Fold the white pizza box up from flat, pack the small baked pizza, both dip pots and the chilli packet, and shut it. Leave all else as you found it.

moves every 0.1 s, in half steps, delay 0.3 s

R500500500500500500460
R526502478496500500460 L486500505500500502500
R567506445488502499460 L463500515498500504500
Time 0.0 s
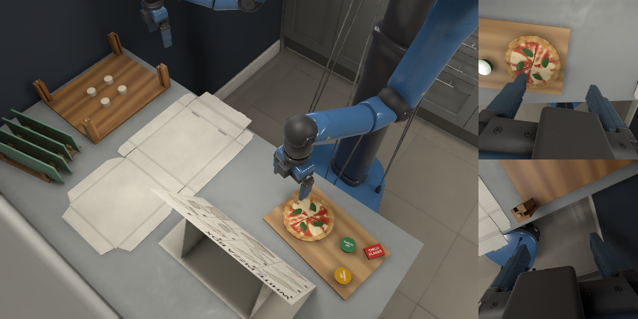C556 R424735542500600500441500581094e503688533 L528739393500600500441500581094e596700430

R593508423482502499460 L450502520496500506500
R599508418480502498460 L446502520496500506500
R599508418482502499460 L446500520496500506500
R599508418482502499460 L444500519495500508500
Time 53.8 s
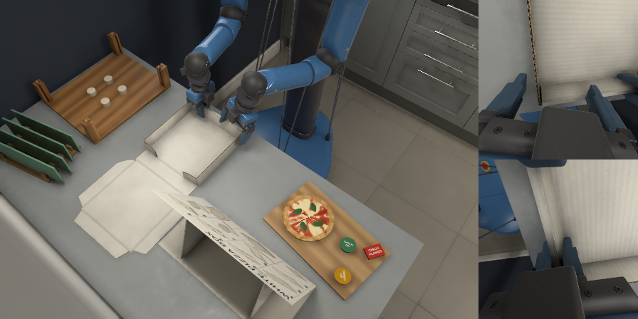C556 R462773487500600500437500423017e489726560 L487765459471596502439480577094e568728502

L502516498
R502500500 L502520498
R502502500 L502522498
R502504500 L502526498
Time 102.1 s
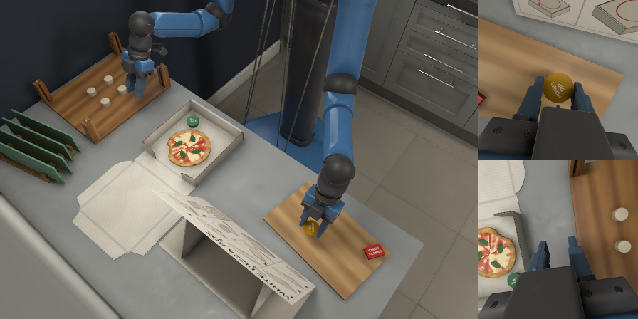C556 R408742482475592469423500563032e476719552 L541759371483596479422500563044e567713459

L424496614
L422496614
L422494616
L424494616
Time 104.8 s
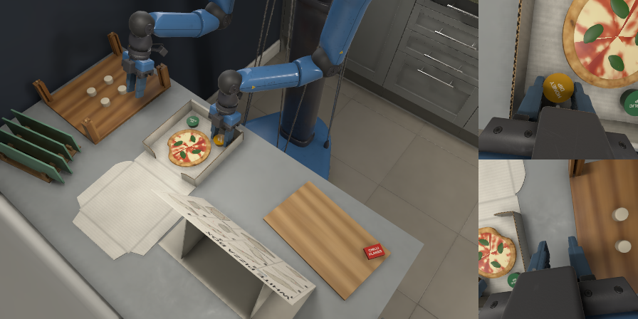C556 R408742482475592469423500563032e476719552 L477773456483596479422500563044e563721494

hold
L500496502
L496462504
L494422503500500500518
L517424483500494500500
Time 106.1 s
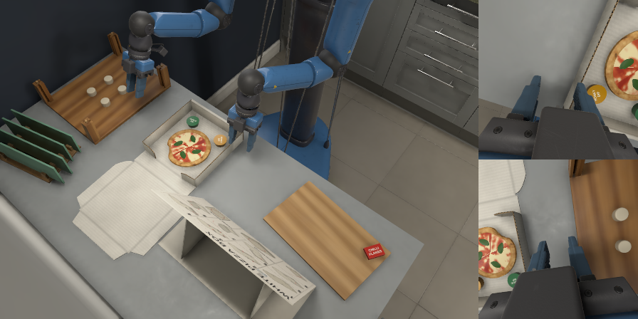C556 R408742482475592469423500563032e476719552 L497758437488597478411499546055e568721493

L602500410502472498500
L602500408502472498500
L600500408502472498500
L600500410502472498500
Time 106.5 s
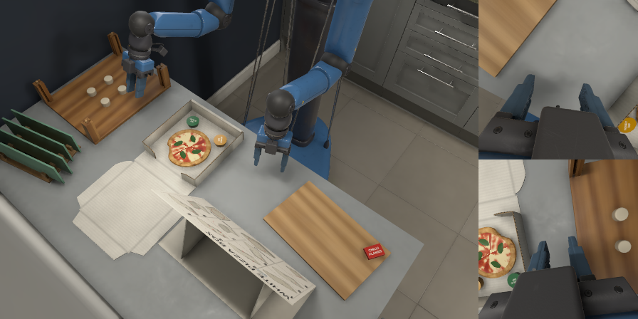C556 R408742482475592469423500563032e476719552 L519758418492597479404498527071e570721492

L600500410502472496500
L600500410502472496500
L600500410500472498500
L602500408500474498500
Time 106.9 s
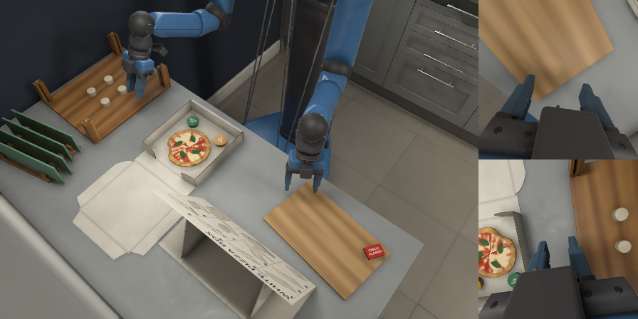C556 R408742482475592469423500563032e476719552 L541758398497598480400498506071e569720482

L602502410502474498500
L598510412502478498500
L591522415500484498500
L572526434500490498500
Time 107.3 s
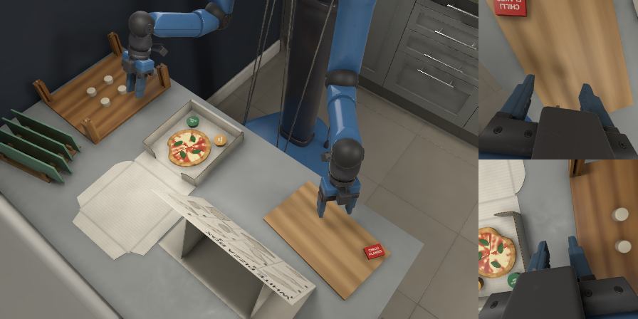C556 R408742482475592469423500563032e476719552 L563759378502598482401499485071e571716466

L550524456
L526514476498500500500
hold
hold
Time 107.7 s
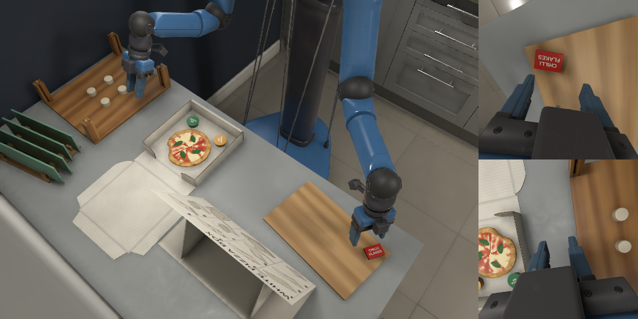C556 R408742482475592469423500563032e476719552 L582763361505599485404500473071e576708450

hold
L508518499
L514536497500498500500
L512538499
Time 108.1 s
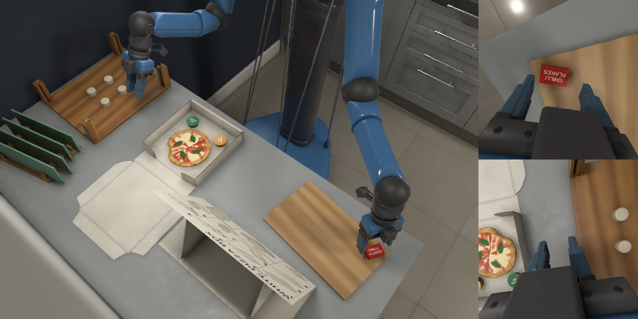C556 R408742482475592469423500563032e476719552 L585765358505599484404500473071e578706447

L504530500
L500516500
L500504500
hold
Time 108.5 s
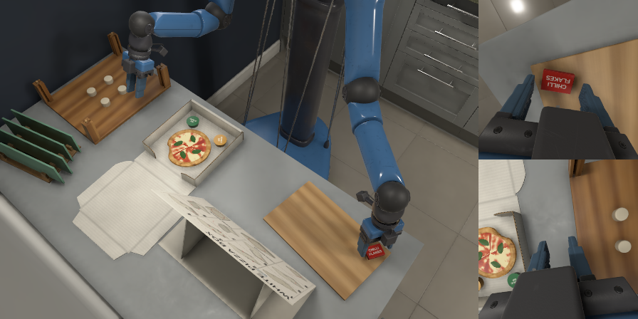C556 R408742482475592469423500563032e476719552 L587771357505599484404500472071e578706446

L500500502500500500475
hold
hold
hold
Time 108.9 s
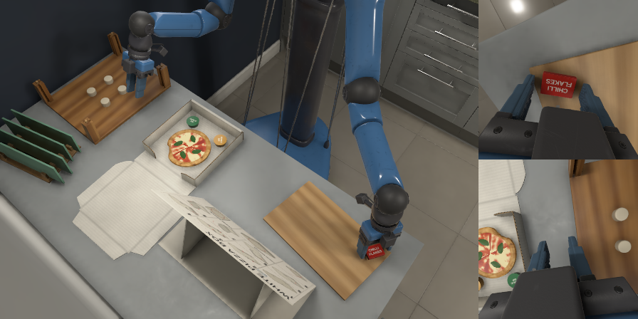C556 R408742482475592469423500563032e476719552 L587773357505599484404500472071e578706446

hold
hold
hold
hold
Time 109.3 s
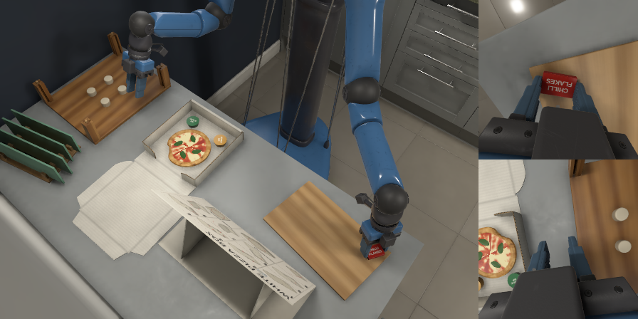C556 R408742482475592469423500563032e476719552 L587773357505599484404500472049e578706446

L496462504
L487430511500502500500
L461440535500508500500
L435468563500516500500
L415484579500520500500
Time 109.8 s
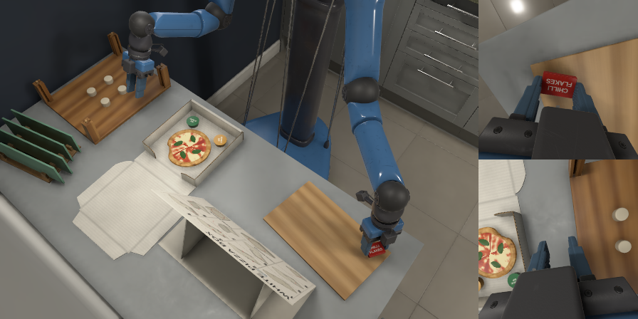C556 R408742482475592469423500563032e476719552 L587767358505599483404500472049e578706447

L407492587502520500500
L402496588502520500500
L402496588502522500500
L404496588502522500500
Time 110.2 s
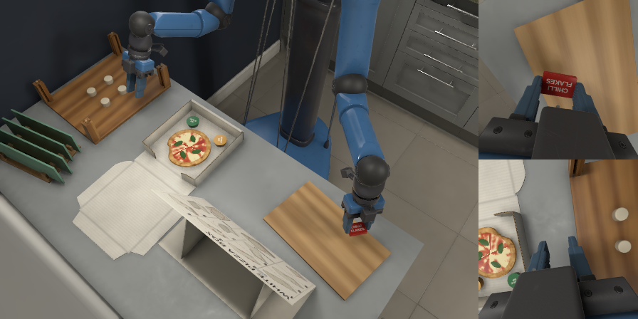C556 R408742482475592469423500563032e476719552 L572760372503598482401500484049e574713459

L404494590500522502500
L404494590500522502500
L404496590502520500500
L402496588502522500500
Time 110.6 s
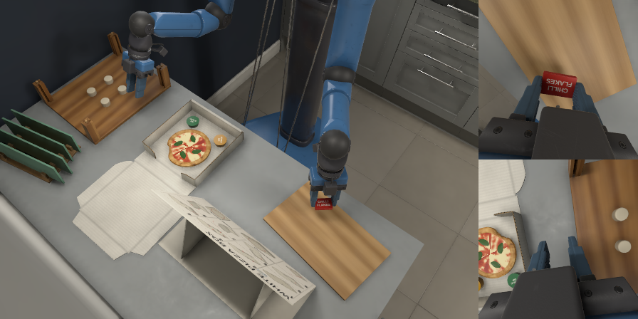C556 R408742482475592469423500563032e476719552 L551759391501598483400501499049e569719475

L402496588502522502500
L404494590502522502500
L404494590502522502500
L404496590502522500500
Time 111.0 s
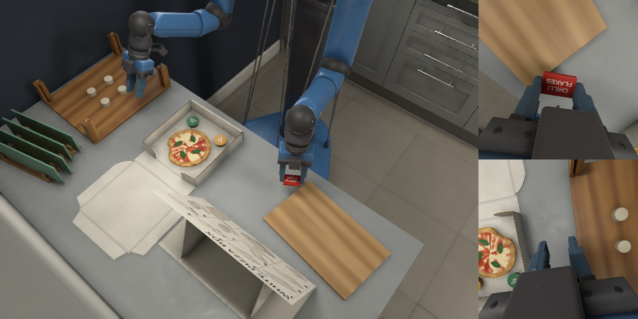C556 R408742482475592469423500563032e476719552 L530758410498598483401501516049e569721487

L402496588502522500500
L400496588502522502500
L400498588502522502500
L401500586500524502500
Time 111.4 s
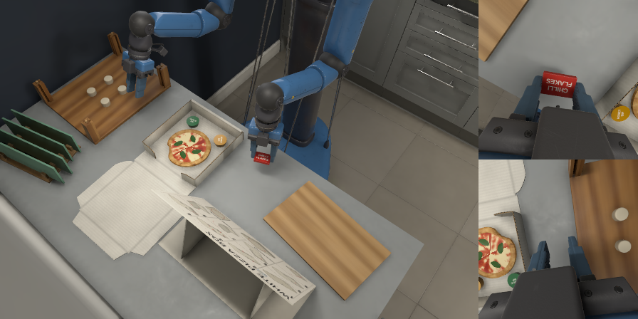C556 R408742482475592469423500563032e476719552 L509757430496599484405501531049e568721492

L401502584500526502500
L399504586502526500500
L401506582502526500500
L420520570502520502500
